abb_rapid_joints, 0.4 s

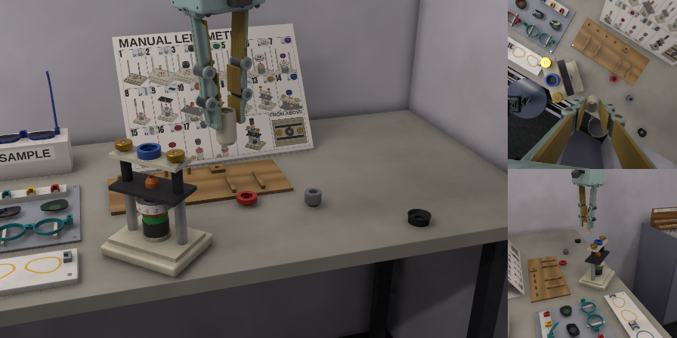R joints -20 35 101 -1 43 114, 762 259 234, 2 0 -100, 100 -6 2, 32. Torso joints 203. Base. Camera 194 -435 547, 61 67 -42, 74 -67 -1
MoveAbsJ [-19.8,34.9,100.8,-0.8,43.0,113.7], vmax, fine, tool0;
g_MoveTo 32.1;
Set_torso [202.6];
Set_base [0.0,0.0,0.0];

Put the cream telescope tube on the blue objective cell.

MoveAbsJ [-24.7,29.6,107.8,0.0,42.6,117.6], vmax, fine, tool0;
g_MoveTo 0.0;
Set_base [-0.1,0.1,0.0];
